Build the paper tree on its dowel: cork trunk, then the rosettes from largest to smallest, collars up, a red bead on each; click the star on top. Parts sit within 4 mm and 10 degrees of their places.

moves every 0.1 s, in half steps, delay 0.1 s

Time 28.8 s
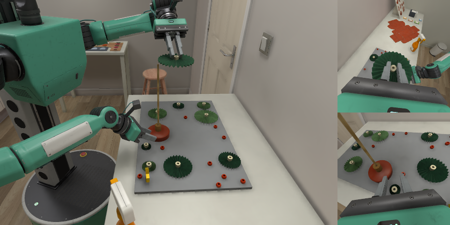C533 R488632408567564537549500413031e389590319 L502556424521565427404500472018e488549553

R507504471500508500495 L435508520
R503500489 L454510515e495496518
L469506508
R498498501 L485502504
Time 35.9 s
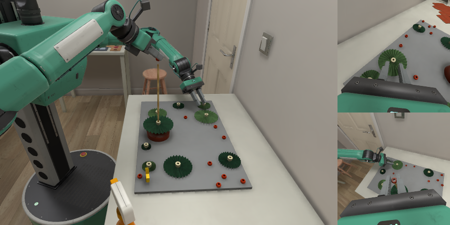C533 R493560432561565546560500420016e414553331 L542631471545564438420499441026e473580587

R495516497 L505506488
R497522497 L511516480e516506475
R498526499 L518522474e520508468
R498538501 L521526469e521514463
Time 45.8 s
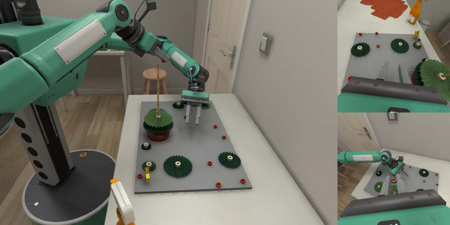C533 R498559428563565543557499418016e413553331 L523624418484564425402499519028e490582545

R475504523500494500500 L460524407500514500500
R486504510 L463520417499512498500
L468516430499510498500
L479512452500506500500
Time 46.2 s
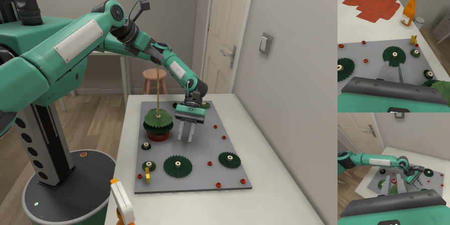C533 R493560432561565546560499420016e414553331 L514629396476564427405499530028e490587522

L486506473500504500500
L493502489
hold
L499498502
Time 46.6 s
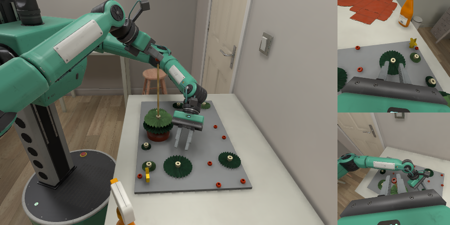C533 R493560432561565546560499420016e414553331 L513630392475564427405499532028e490588518

hold
L499498502500500500497
L499498502500500500496
hold
R499498502 L498498501500500500503
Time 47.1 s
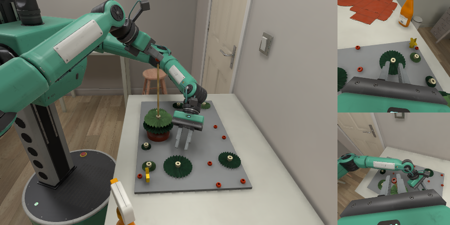C533 R493560432561565546560499420016e414553331 L513630392475564427405499532024e490588518

hold
hold
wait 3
L497502497
L495508489
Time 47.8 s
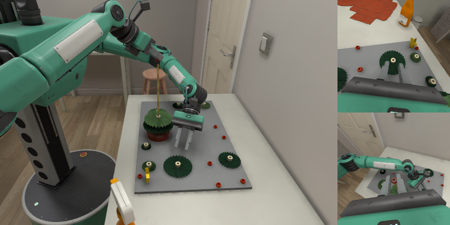C533 R493560432561565546560499420016e414553331 L513631392475564427405499532027e490588518

L490516480
L488522472
L487526468
L487526468499500498497
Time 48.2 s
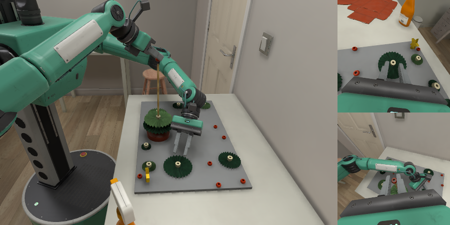C533 R493560432561565546560499420016e414553331 L511634388475564427405499532027e489590514

L492520477
L495512489500498500497
L497504497
L496500501500500500497
